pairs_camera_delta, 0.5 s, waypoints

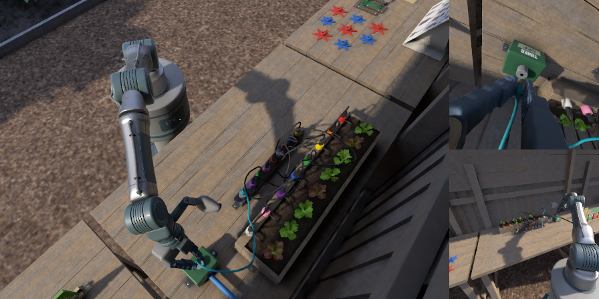R -79 311 810, 40 64 65, 55 -74 39, 14. Base. Camera 987, -1 -51 -86

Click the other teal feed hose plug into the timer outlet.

position x=-1 y=+6 z=+12 rotation rx=-0.4 ry=+0.0 rz=+0.0 grip=-5
